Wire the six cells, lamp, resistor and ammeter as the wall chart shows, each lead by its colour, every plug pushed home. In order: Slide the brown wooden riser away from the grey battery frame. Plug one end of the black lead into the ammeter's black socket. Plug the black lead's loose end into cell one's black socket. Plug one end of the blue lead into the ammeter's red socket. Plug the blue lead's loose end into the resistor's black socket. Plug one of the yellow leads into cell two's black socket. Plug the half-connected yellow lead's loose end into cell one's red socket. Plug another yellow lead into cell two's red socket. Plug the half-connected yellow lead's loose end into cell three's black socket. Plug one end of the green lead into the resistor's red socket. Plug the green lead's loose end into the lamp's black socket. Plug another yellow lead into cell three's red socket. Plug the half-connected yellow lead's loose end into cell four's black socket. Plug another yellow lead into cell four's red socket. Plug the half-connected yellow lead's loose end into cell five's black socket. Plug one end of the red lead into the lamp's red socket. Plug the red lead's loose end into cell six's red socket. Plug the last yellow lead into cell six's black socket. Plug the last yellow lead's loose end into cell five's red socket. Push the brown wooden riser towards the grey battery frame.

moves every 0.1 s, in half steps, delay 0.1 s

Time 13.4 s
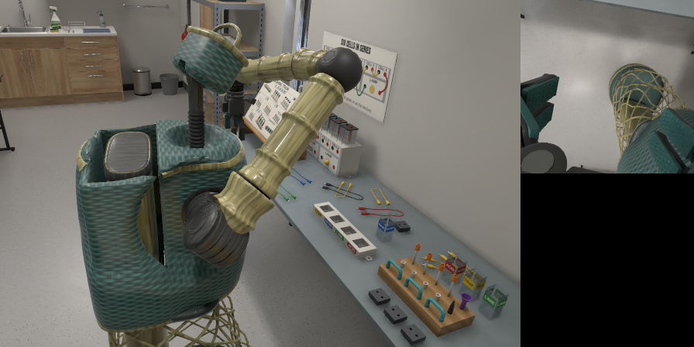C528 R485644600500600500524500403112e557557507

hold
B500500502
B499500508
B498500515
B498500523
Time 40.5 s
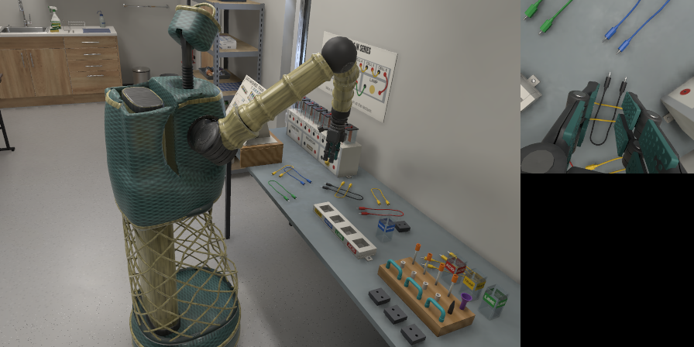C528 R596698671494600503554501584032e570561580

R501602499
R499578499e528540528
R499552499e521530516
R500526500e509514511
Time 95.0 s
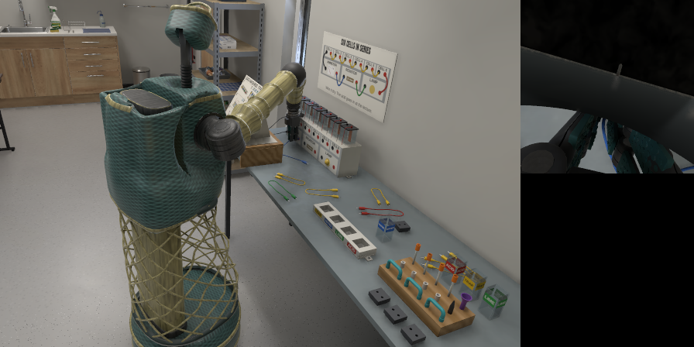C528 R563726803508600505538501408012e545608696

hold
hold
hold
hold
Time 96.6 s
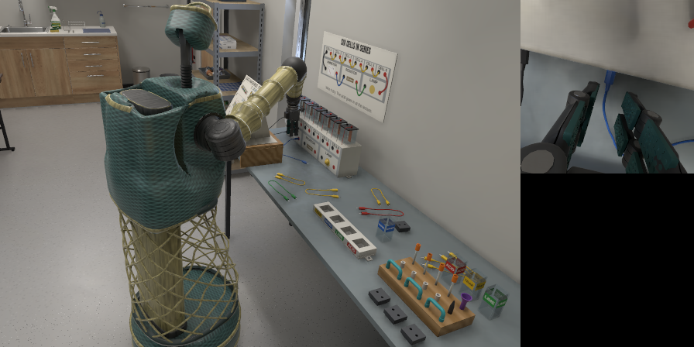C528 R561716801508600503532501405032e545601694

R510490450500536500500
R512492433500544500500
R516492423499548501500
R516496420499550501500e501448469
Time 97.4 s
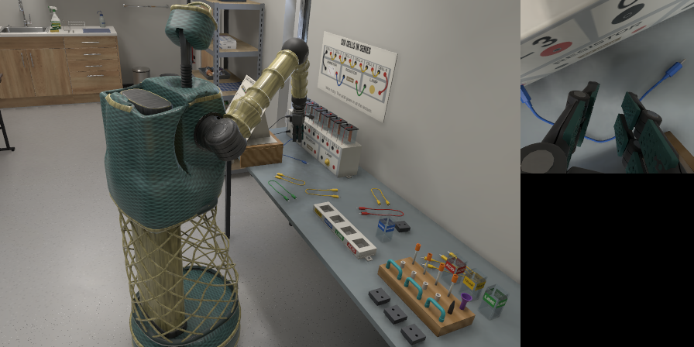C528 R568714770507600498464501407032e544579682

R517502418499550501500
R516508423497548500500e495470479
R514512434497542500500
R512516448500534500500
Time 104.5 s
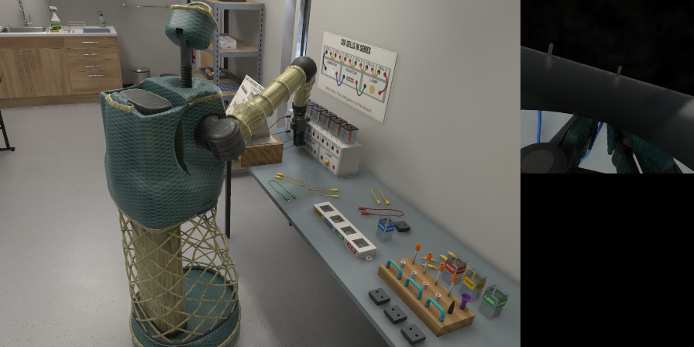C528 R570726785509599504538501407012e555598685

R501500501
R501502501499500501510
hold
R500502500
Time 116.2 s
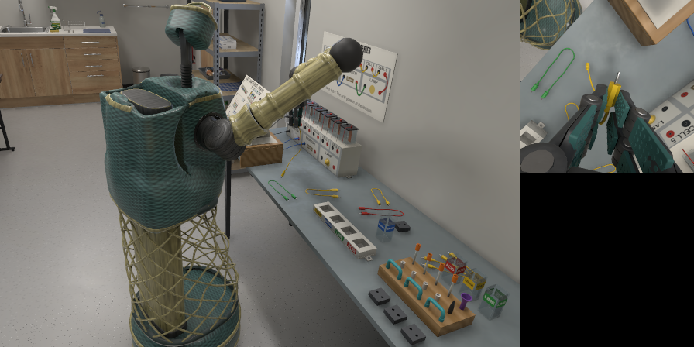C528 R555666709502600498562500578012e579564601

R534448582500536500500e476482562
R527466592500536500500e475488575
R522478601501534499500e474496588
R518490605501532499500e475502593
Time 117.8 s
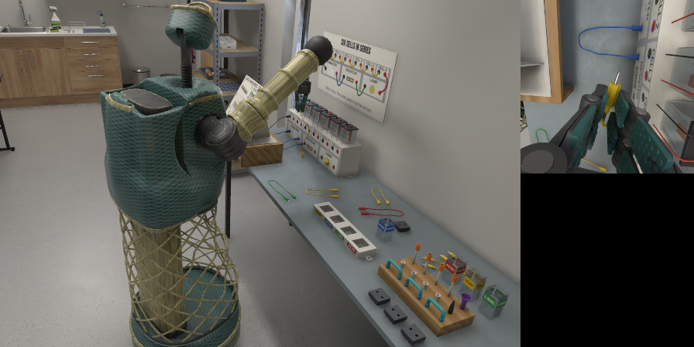C528 R565670771499600497599501510012e563573658

R477522552501554499500e464514554
R477522552500554500500
R478524553500552500500
R477524555500552500500
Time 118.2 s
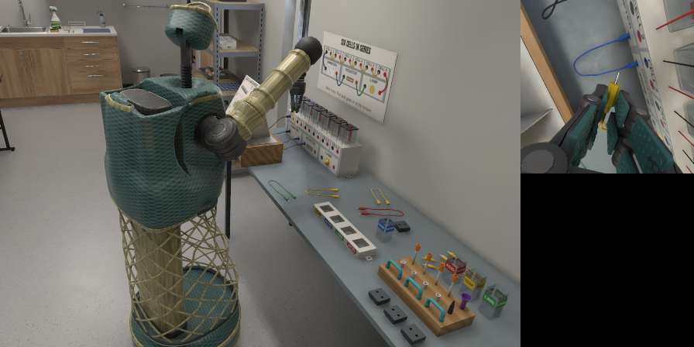C528 R560675782499600497596500471012e555576670

R476528554500554500500
R480536552501554499500e464530551
R483544552501554499500e467538551
R484550550501554499500e467542551
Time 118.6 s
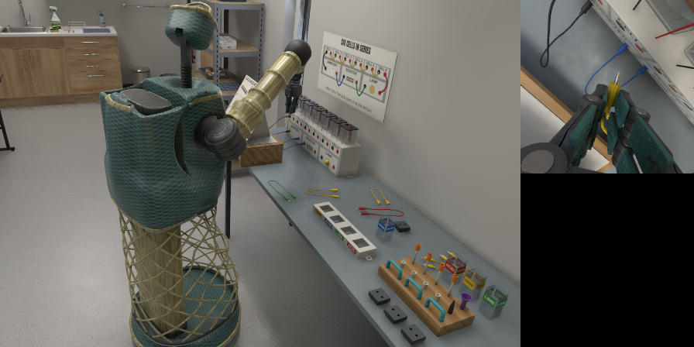C528 R555681794498600498576500435012e546582683

R484554547501552499500
R491554540501542499500
R500554530501532499500
R507550520500518500500
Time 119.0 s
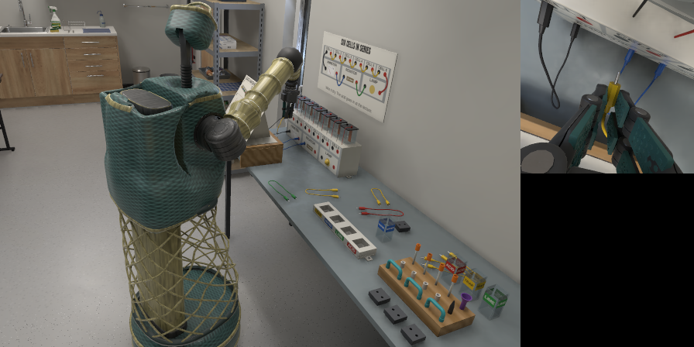C528 R552693805498600499546500411012e539592693

R510542509500508500500
R507524504
hold
R499498499
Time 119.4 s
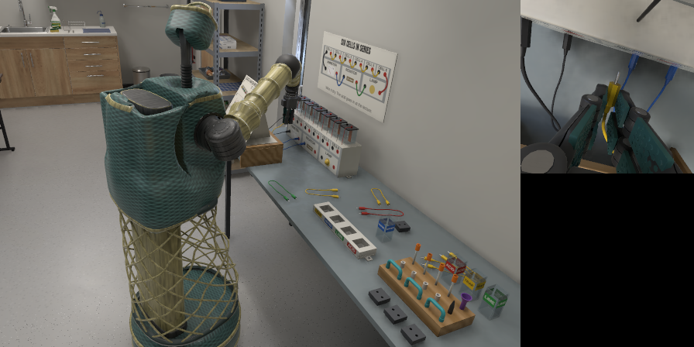C528 R553702808498600499537500407012e538599697

hold
hold
R509502505
R517504511501498499500
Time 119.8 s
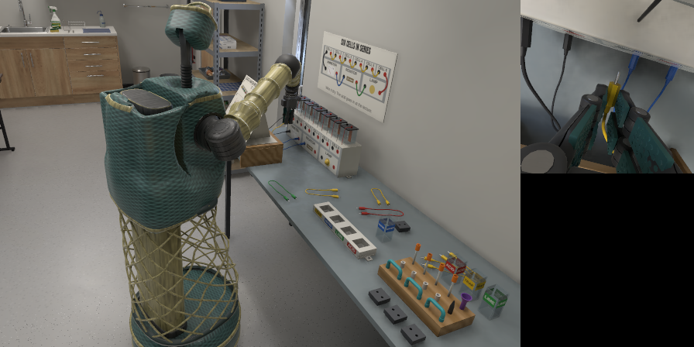C528 R553702808498600499538500407012e538599697

R519504512
R515502511
R513500506
R512500505
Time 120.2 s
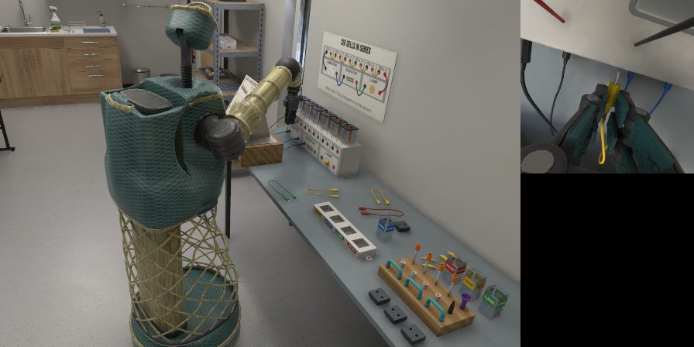C528 R557702810499600500538500408012e538603699

R514498505
R514498505
R517500508
R517500508
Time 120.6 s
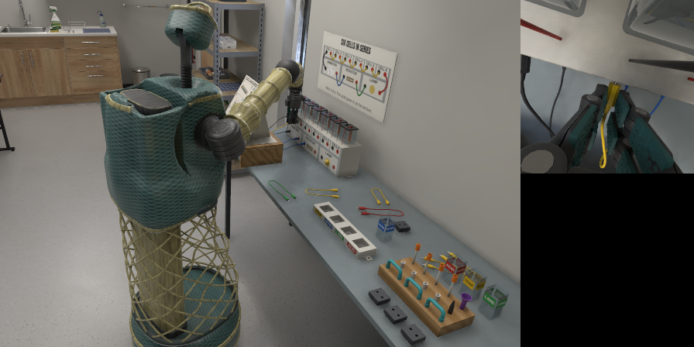C528 R560702811499600500538500408012e539605699

R519502509
R522502509
hold
R519502506
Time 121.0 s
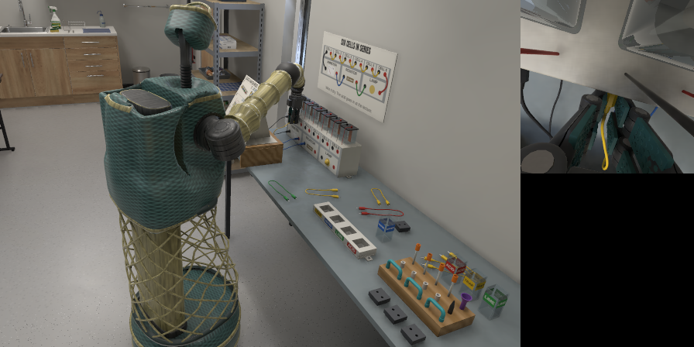C528 R561702812498600499538500408012e539609700

R513502504
R507502501
R504502501
hold
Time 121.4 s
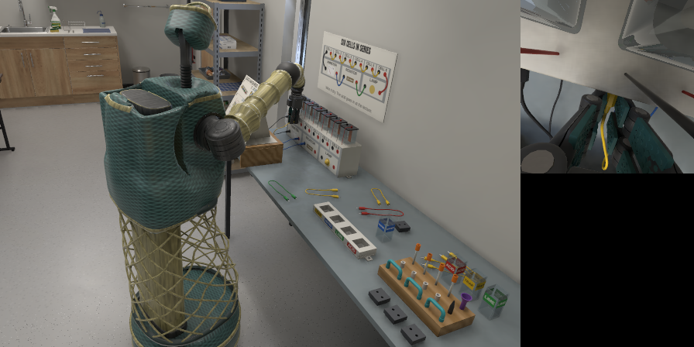C528 R562702812498600499539500408012e539608700

hold
R501500501
R501500501501500499516
hold
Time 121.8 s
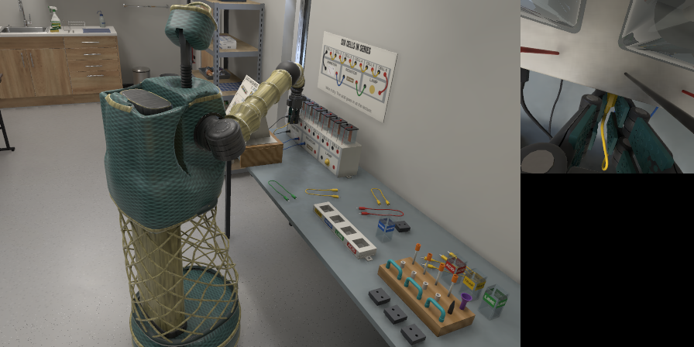C528 R562702812498600500539500408012e539607700

R500500500
hold
R499496499
R497484497e506492497
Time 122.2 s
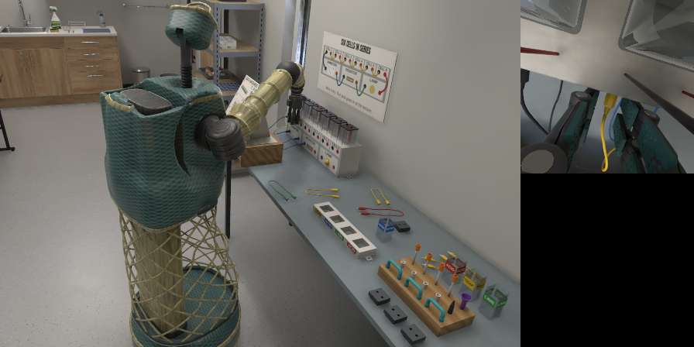C528 R562702812499600500539501408028e539607700

R494472497
R493466496
R491468498
R496480499
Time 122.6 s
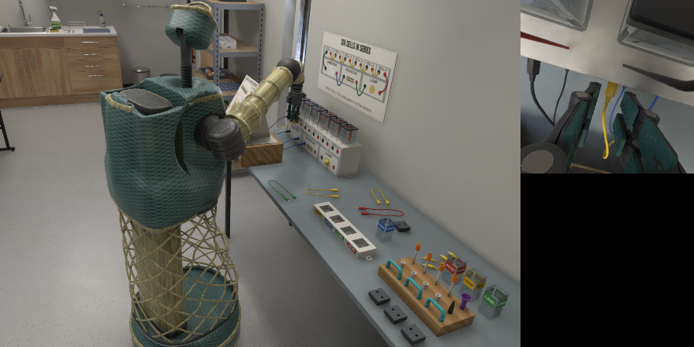C528 R560696811499600500539501408028e539603698

hold
hold
hold
hold
Re511508497
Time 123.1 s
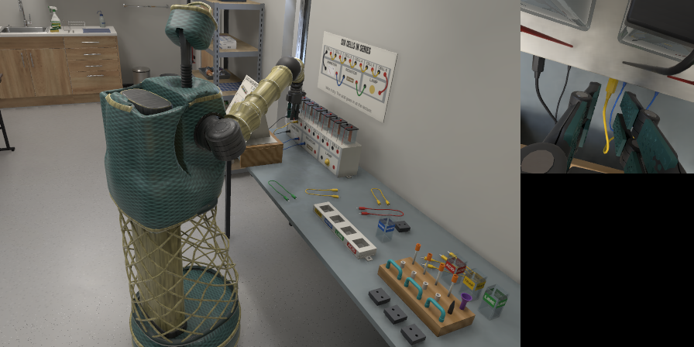C528 R560695811499600500539501408028e539602698

Re525516493
R500500500e532520489
Re528518490
hold
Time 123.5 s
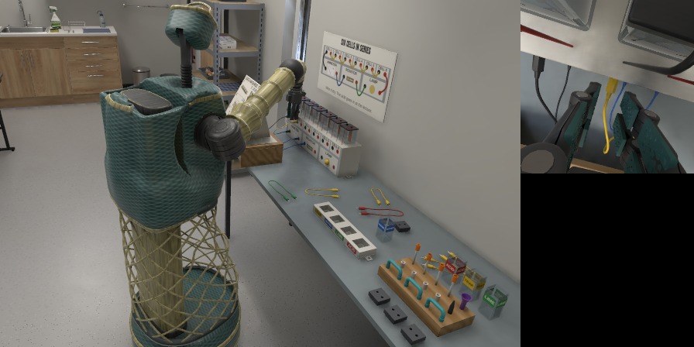C528 R560695811499600500539500408028e543604696

hold
R499500499500502500504
R494500492499514499500
R488498484497528497500e500480492
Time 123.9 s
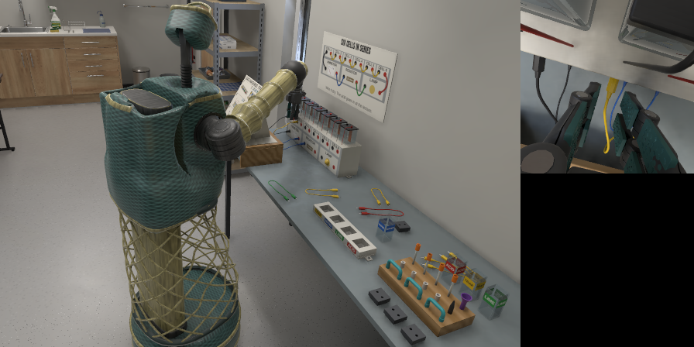C528 R560695811499600500538500408029e545605696

R479498473496544499500e498468487
R476498464496556499500
R471498460493562499500
R468498460493564499500
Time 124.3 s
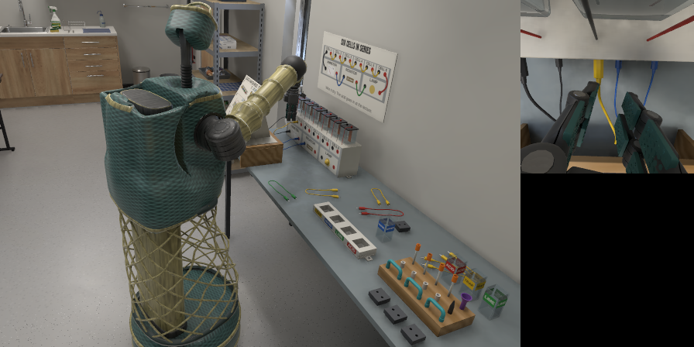C528 R556695806500600498507498400032e544598693

R471498460494564500500e484456488
R473498459493566502500e487460485
R471498457493566502500e484462488
R471498460493564502500
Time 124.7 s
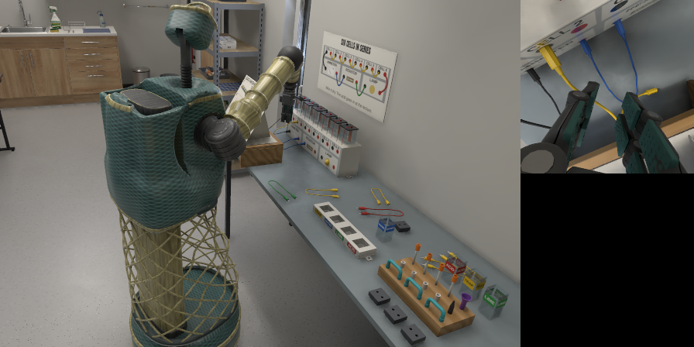C528 R550695796498600494458493409032e540588691

R468498460493564505500
R470500459493566505500
R471500460493566505500
R473498462496564504500e486462482
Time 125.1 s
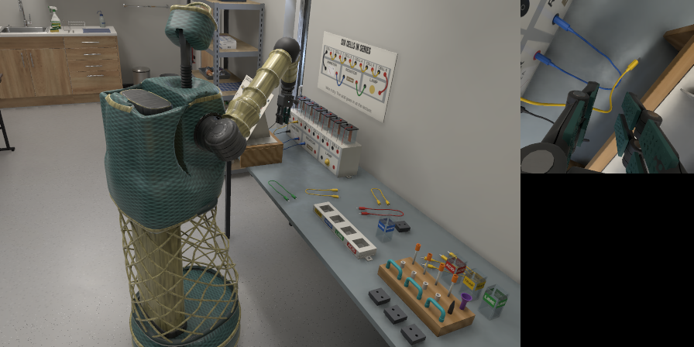C528 R543695787492599492420489441032e535579688

R474498466496556504500
R480500471496546504500
R485506481497532503500
R490514491499518501500
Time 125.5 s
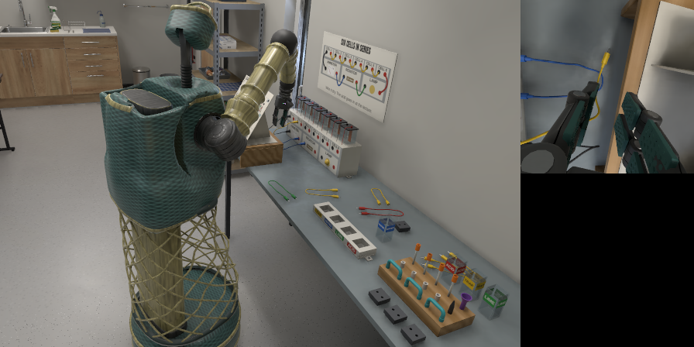C528 R538695780486599494403485481032e531571684

R497526497
R500536497
R500526500
R499508501500500500500
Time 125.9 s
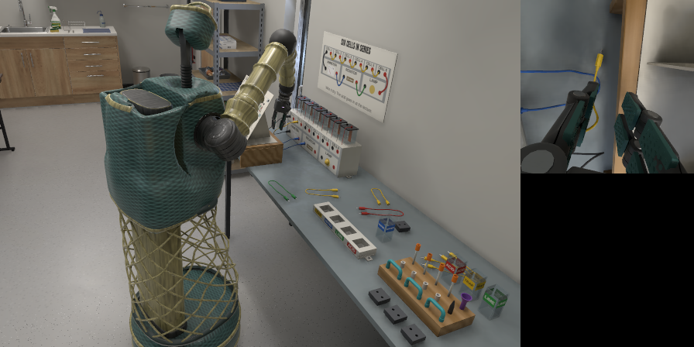C528 R537700778485599495402484489032e530572685

hold
hold
R503524494501500501487e516512501
R505548491e521522503
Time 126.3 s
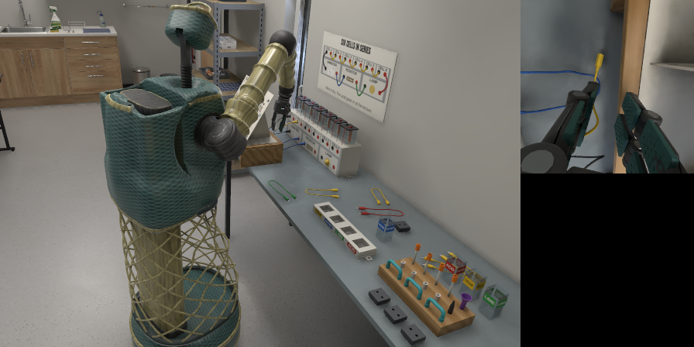C528 R537701779485599495402484489032e530573686

R507564490503500500500e519528509
R506570487503500500500
R505600483503498500500
R506508505499500501500e500500500
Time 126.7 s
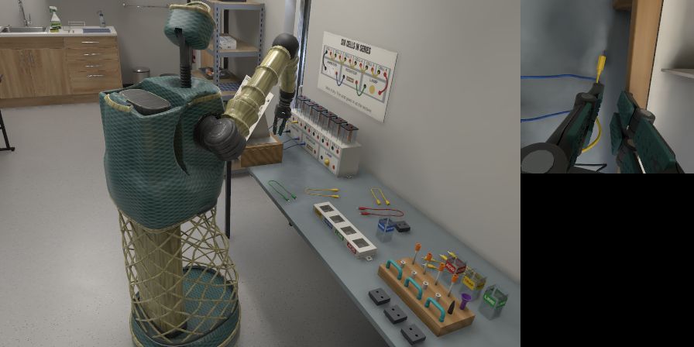C528 R538707777483598496402483490020e535576687

hold
R498474514504500496500
R499424516
hold
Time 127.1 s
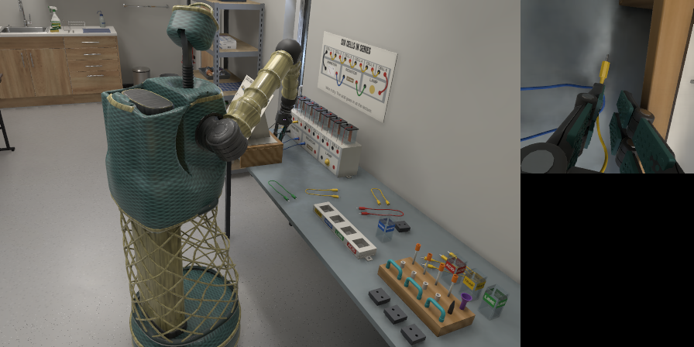C528 R539712778481598494402481490019e535579687

R500508500501500501505
R510512498504500504500
R512508484510500507500
R519506474515502508500e558496460
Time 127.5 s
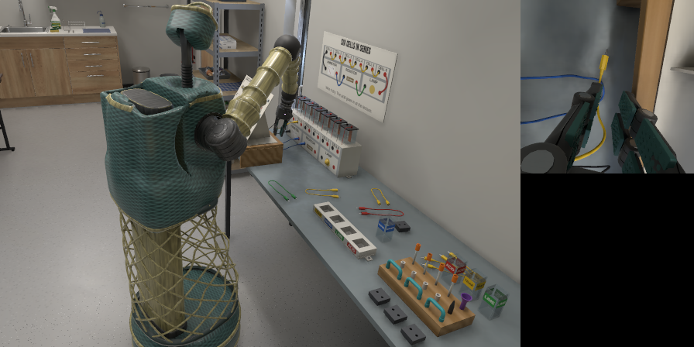C528 R540709778481598497402481490024e536577686

R523514472516502509500
R523522475515504511500
R519522476515504511500
R508528483512502508500
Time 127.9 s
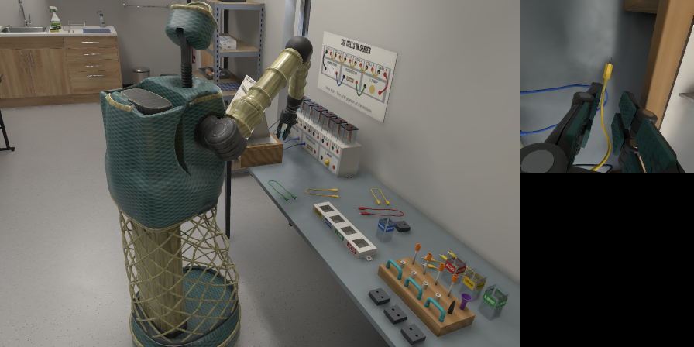C528 R544712772475596508404476489024e548577677

R497540492507500504500
R487550502
R483546506e505530518
R486530503
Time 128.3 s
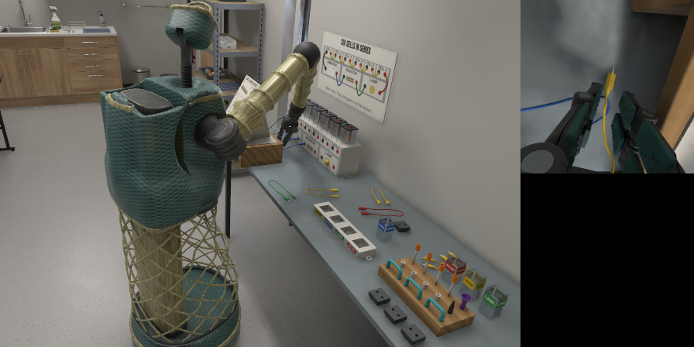C528 R544720770471595514405473488024e555582675

hold
hold
hold
hold
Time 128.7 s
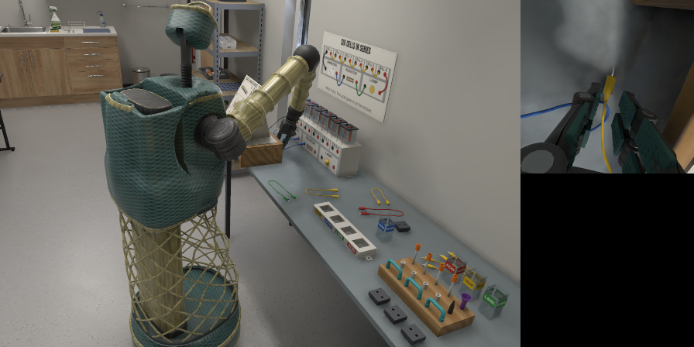C528 R542724770471595514405473488024e555584677

R499500501
hold
R499500501
hold
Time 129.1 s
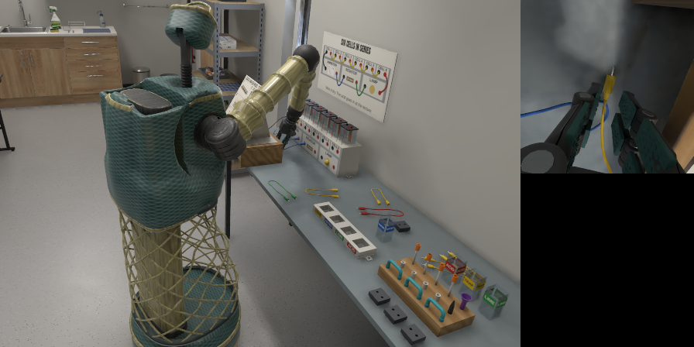C528 R542724771471595514405473488024e555584677

hold
R497512503
R495526506
R492530506500502500500
R492528506
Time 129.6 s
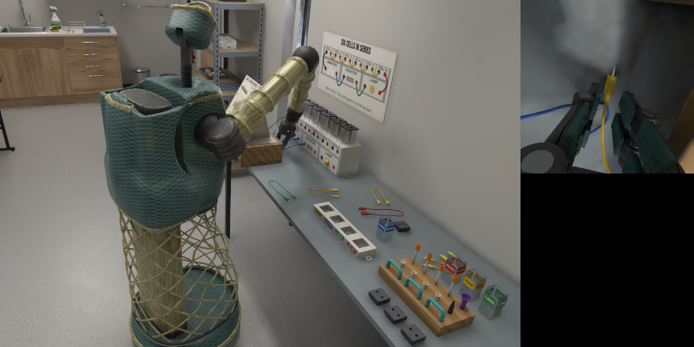C528 R542727771471595514405473488024e555587679

R493522505500500500500
R494518503
R497510500
hold
